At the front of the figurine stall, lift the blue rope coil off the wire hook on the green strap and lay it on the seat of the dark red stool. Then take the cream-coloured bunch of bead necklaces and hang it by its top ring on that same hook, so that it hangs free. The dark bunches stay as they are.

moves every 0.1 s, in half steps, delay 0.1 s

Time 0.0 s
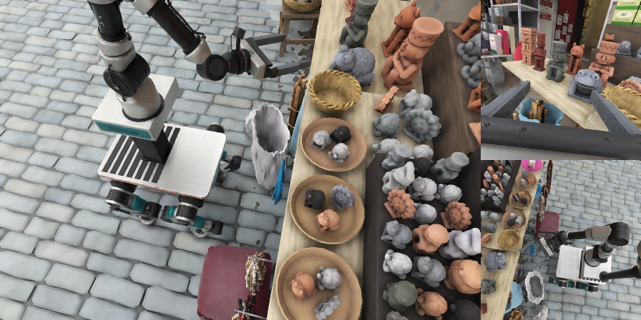C560 R535649434588519544545500411128e413574424

hold
R499504498494500502500
R497512492485498504500
R493522488474496505500
R491532482465494507500
R489542476452492510500
R484550469440488514500
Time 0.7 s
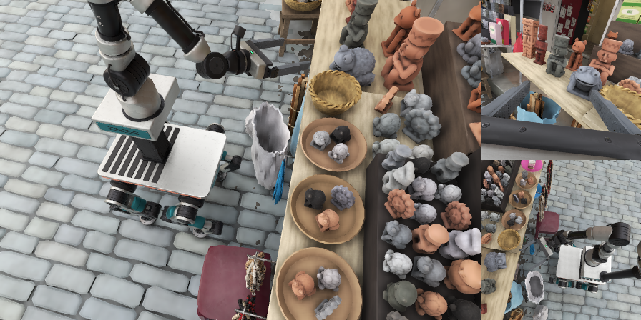C560 R534652432587525543546491412128e412574424

R482558463430486514500
R479562460423482514500
R480562457421480513500
R480562457421478513500
R480560455421478513500
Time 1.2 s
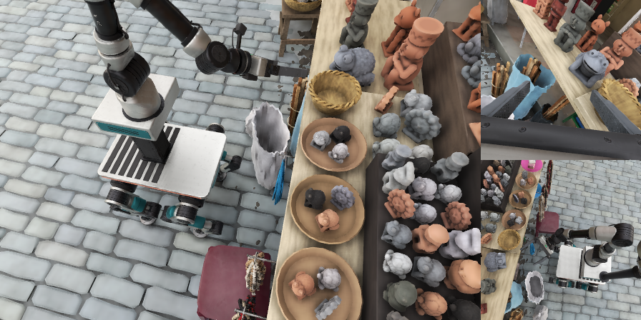C560 R530663426580550534557459429128e408573425

R480562455421476513500
R479560453420472511500
R480560455422470510500
R480558455425466510500
R479560453425464510500
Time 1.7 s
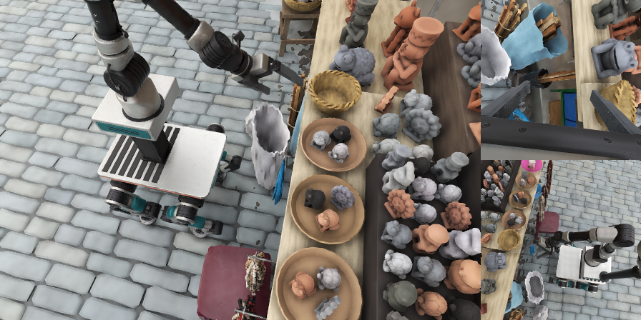C560 R527675417571569515570436469128e408573426

R479560453427462511500
R479560453427460511500
R480560452430458511500
R480560452430456511500
R478564452433452511500e536508475
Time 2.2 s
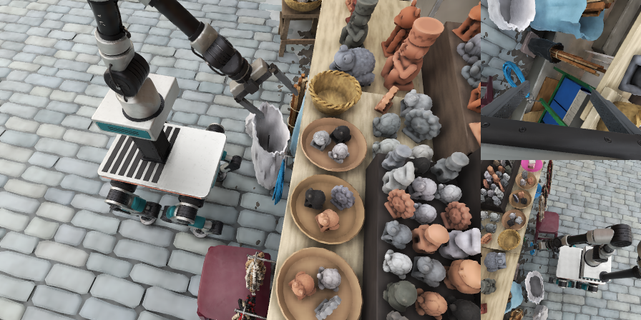C560 R523686408564577495576438520128e412574426

R478564452436450512500e537510463
R478568449439446512500e540512454
R476568450441444512500
R476570450444440513500
R476572450447438513500
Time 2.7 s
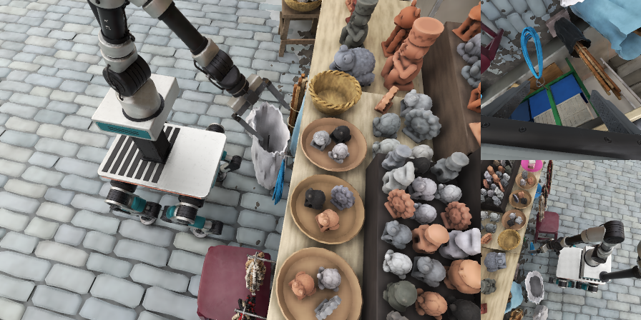C560 R519699399561577483564463567128e419576419

R476570453453440514500
R478564459461446512500
R481552466470456510500
R486542473479466509500
R491528482485478507500
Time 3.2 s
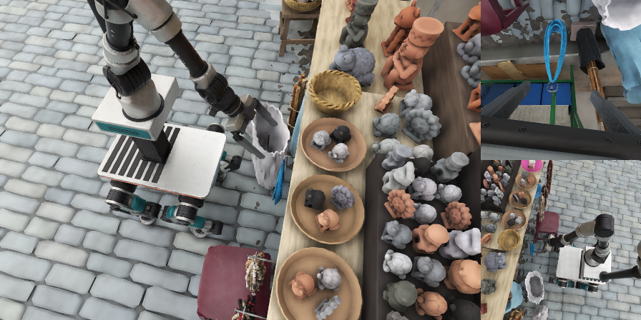C560 R514711390561577483534493594128e427580408

R495516491492488503500
hold
R499502498
hold
hold
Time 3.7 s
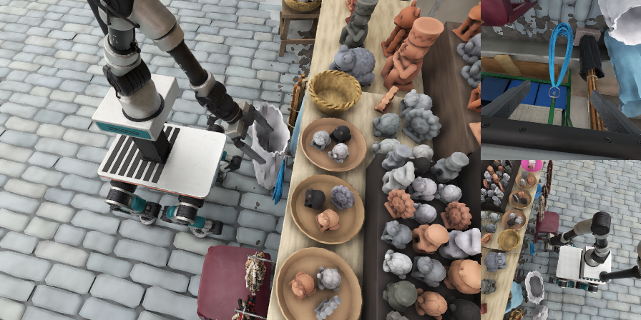C560 R513715388561578484525500597128e429582405

R499512498
R500526497
R504554495499500498500
R505580494498500497500
R508612491498500494500
R511634489498500494500
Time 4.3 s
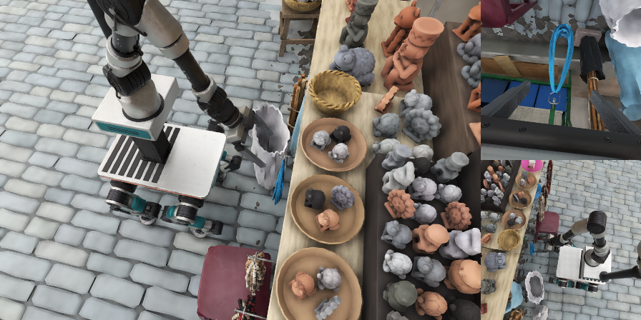C560 R513721387561577484525500597128e435586401

R513650487498500491500e615638403
R517656487498500491500e609656406
R522658486497500490500e599668416
R526656485497500490500e586672431
R535654483e573670451
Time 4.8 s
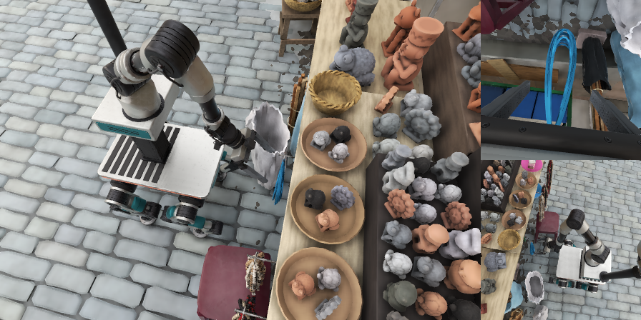C560 R517749385565574483525500597128e456611383

R542648483498500494500e559662462
R552632482
R553610484
R547578486
R537552489
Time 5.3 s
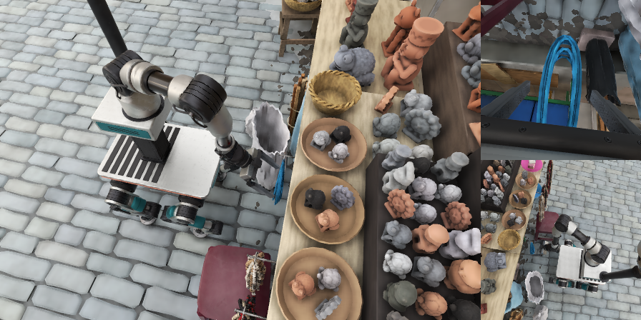C560 R525777381568571482525500597128e468641376

R522528493
hold
hold
hold
hold
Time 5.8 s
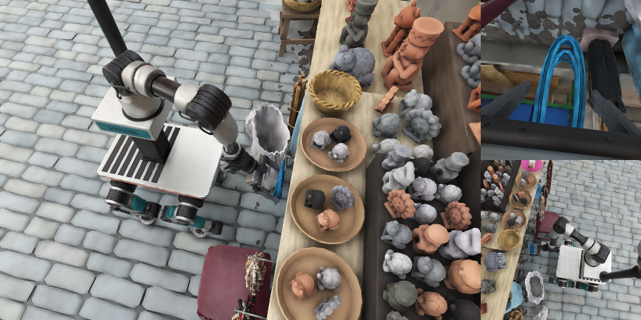C560 R530784380568571482525500597128e470647376

R500500500500500500460
R500500500500500500460
R500500500500500500460
R500500500500500500460
R500500500500500500490
R500500500500500500490
R500494500500500500490
R500486500
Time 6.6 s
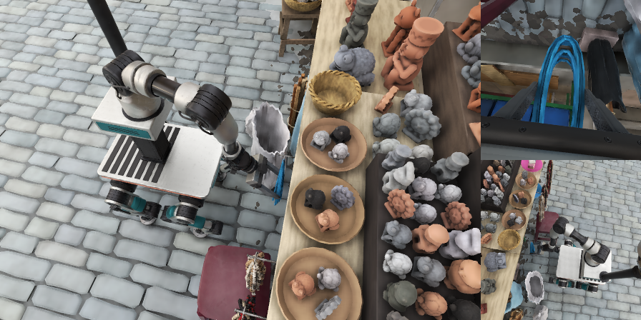C560 R530784380568571482525500597096e470647376

R492480503
R478476507
R457480510
R438486515
R434492516
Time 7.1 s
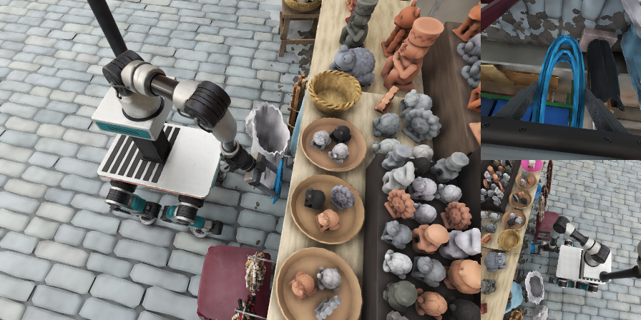C560 R527781380568571482525500597096e469644376

R441494515
R459496509
R476498506
hold
hold
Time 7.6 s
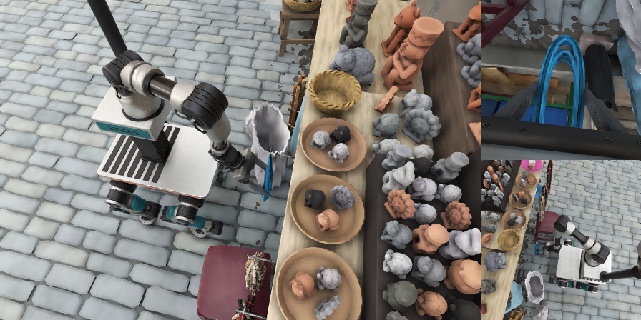C560 R517780383568571482525500597096e468644375

hold
R492492493499500498500
R482482483
R463466463490496500500
R446454443481492505500
R432448426466486511500
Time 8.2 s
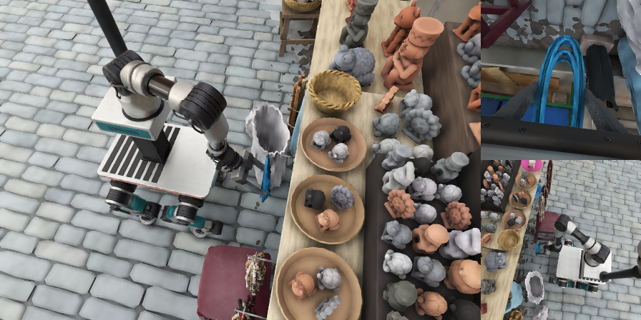C560 R514778381568571482525501597096e467642373

R424446412453482518500e494438525
R425452406443478524500e505444539
R425456403441476528500
R428464404442476532500
R431468401441476535500
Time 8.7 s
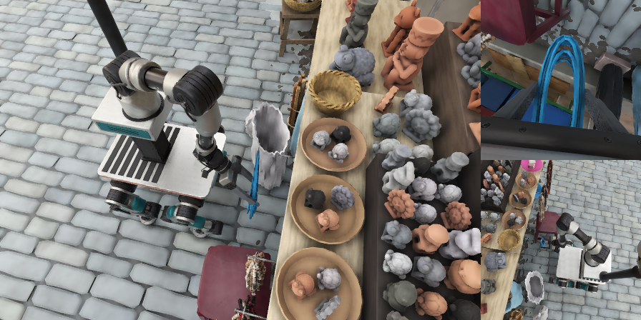C560 R501769365563571469510532594096e466631378

R432474399444476538500
R432480396446476542500
R432484396450474546500
R434488395452474550500
R436494395455474553500
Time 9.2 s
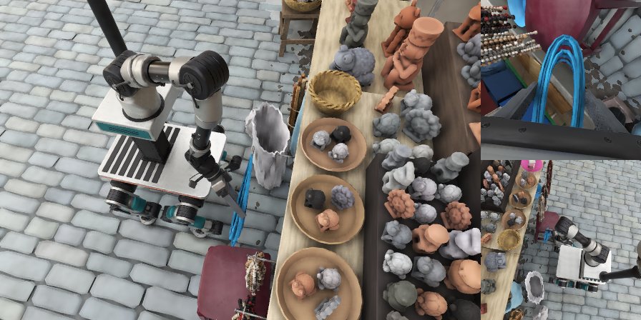C560 R487764346551571452482563575096e470628387

R438498394458476553500
R439506395462476555500
R441510394464476558500
R444518394468476560500e535562529
R446522395471474563500
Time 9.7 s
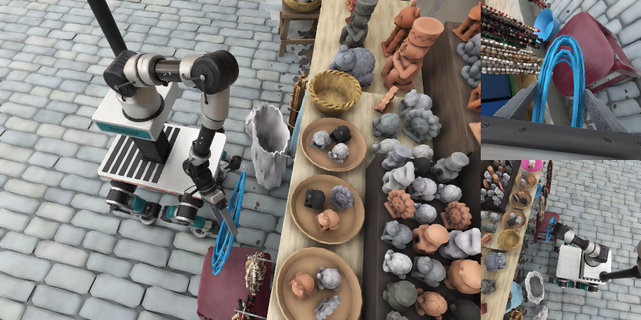C560 R475765325534572439447568550096e476633394

R449530395475474562500
R452538398479474564500
R457546402483476566500
R462556405486476567500
R469566410490476569500
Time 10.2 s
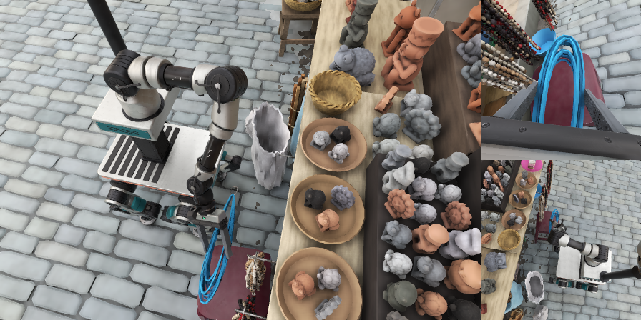C560 R465771305515572432415544528096e482649398

R475578416493474566500
R486596423498478560500
R496612430501482550500
R506612445501488534500
R512602463
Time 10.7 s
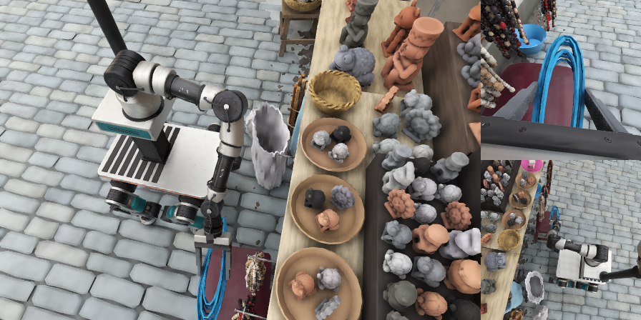C560 R461787288495571430401505513096e482674398

R513578480
R511556491
R506534498
R503516500
hold
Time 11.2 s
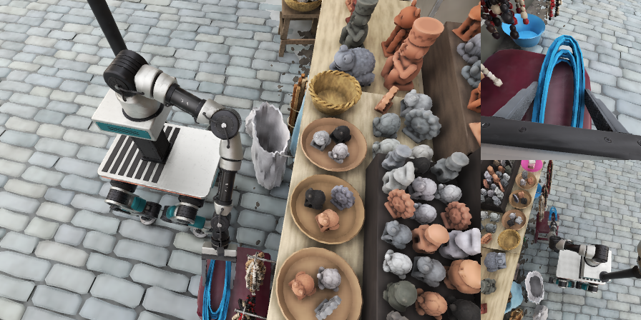C560 R463802283491571430401497510096e478689395

hold
hold
R500502500500500500522
hold
R500502500
hold
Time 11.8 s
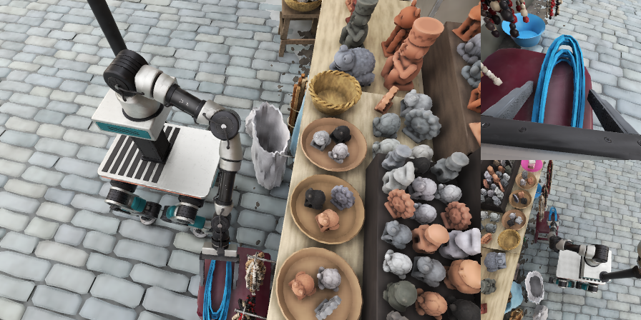C560 R464803283491571430401497510118e478690395

R500494503
R501480504
R501456507500498500500
R500424513500496500500
R499390518500486500500
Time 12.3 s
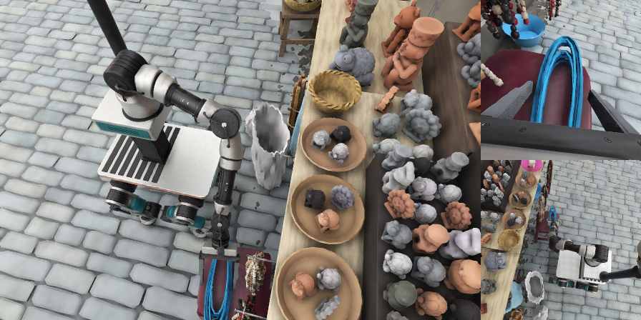C560 R463800284491571430400497509118e479688396

R499362521500470500500e527368512
R496344521502454499500e517354499
R494334522502440499500
R493330521502434499500
R493328521502430499500
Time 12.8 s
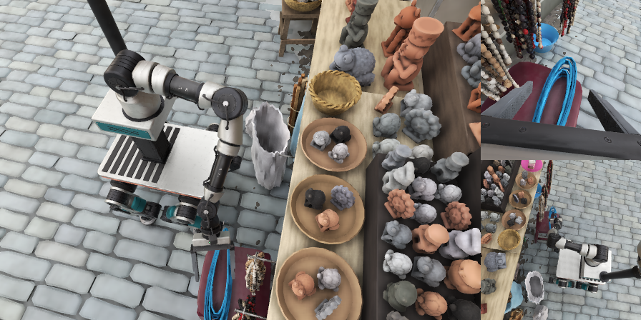C560 R463775287506571430401497489118e483665397

R493328518503428498500e464362460
R494326515503428498500e451368450
R497326512503428498500e440370448
R505324509503428498500e435382452
R512326506502426499500
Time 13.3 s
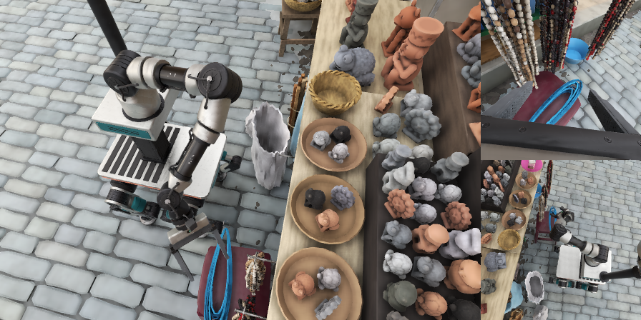C560 R462741291538571441417498445118e477639391

R520324503502426499500
R531326501500426497500
R543328497500428497500e439434467
R552340495502436499500e449450474
R558358493500450500500
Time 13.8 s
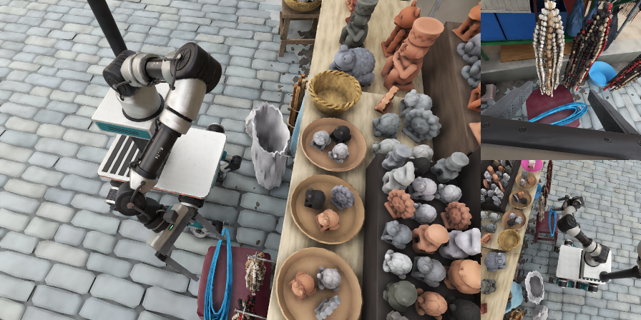C560 R467708291562571466452500412118e464621384

R555388493500466500500
R545418493
R532448496
hold
R509488498
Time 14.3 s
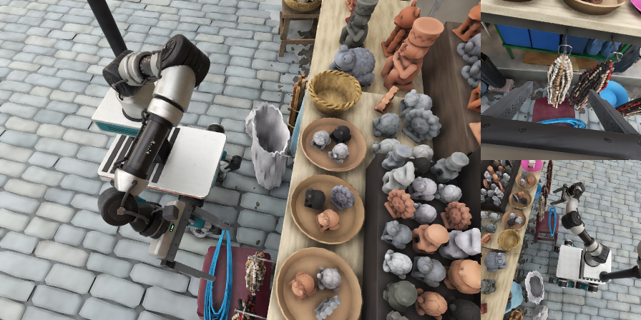C560 R477687290568571482474500403118e459615383

hold
hold
R500500500500498500500
hold
hold
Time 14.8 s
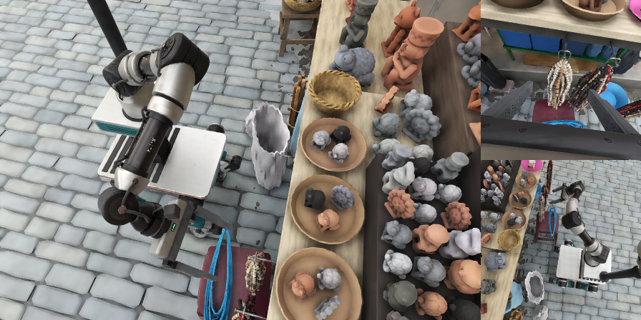C560 R478685290568571482475500403118e459614383

hold
R509498498500500500460
R522494496500500500460
R542488493500500500460
R563484489500500500476
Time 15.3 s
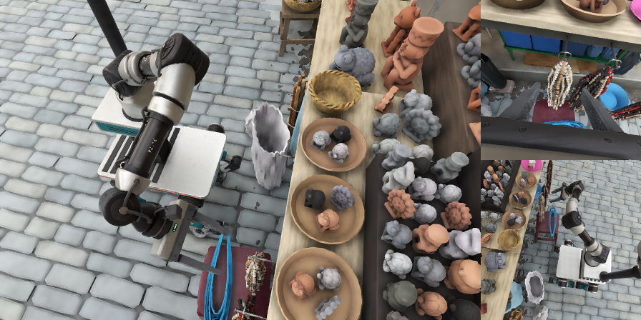C560 R480685290568571482475500403075e459614383

R577482486e516514508
R583484484
R582490482
R575496482
R561502488
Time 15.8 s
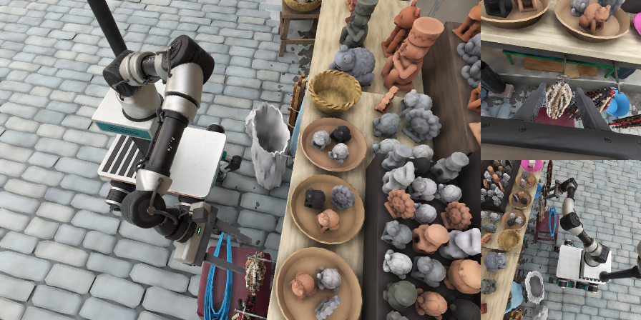C560 R494682287568571483475500403062e461616384

R545502490
R528502494
hold
hold
hold
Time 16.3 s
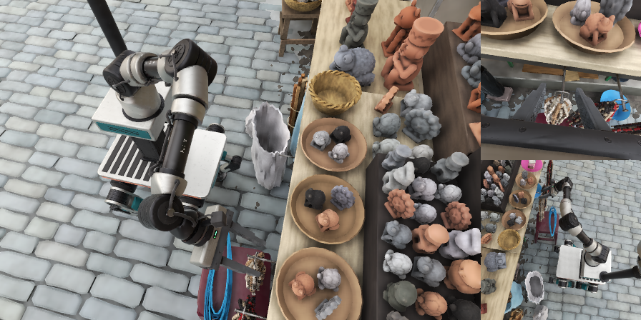C560 R501682285568571483475500403062e463619384

hold
R500500500500500500460
R500500500500500500460
R500500500500500500460
R500500500500500500467
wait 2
R500496500
R500488500
R494482502
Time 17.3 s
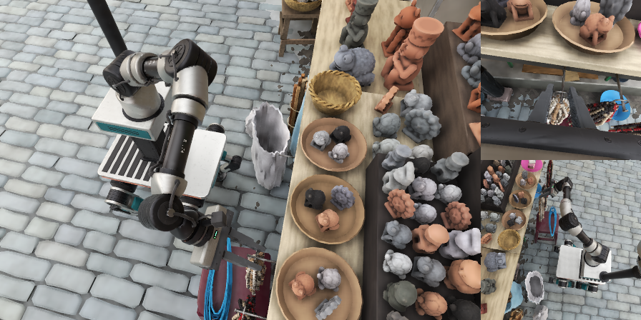C560 R501682285568571482475500403033e463619384

R485476504
R472478506
R457482510
R453488511
R456494511
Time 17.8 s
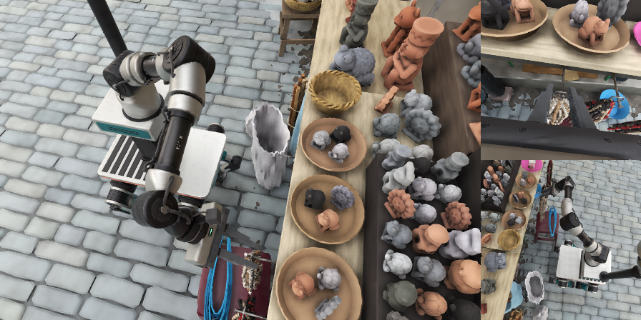C560 R498679286568571482475500403033e462617385

R469496509
hold
R491496502
hold
hold
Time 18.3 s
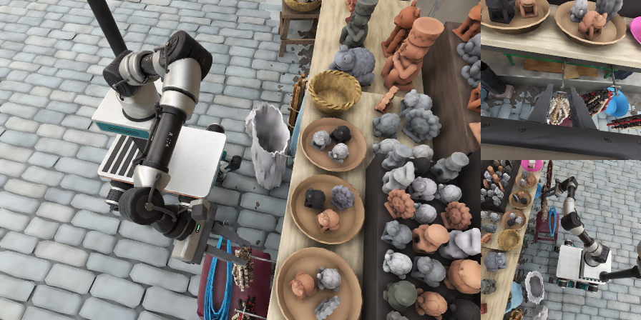C560 R492679287568571483475500403033e460614385

hold
R502492509e505500506
R505486519
R509474541
R515464562
R521458590
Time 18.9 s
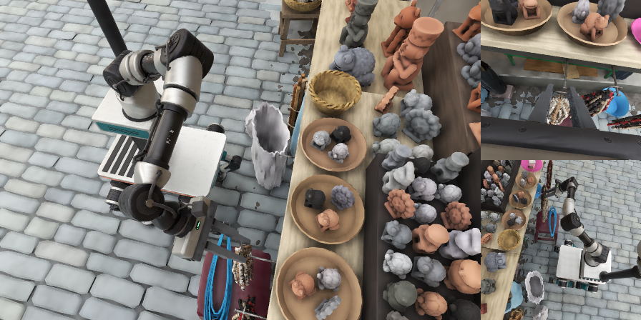C560 R493677289568571482475500403033e461614387

R527462616500498497500e512448610
R531476635e512452627
R533496647
R534518648
R531538648e503478632
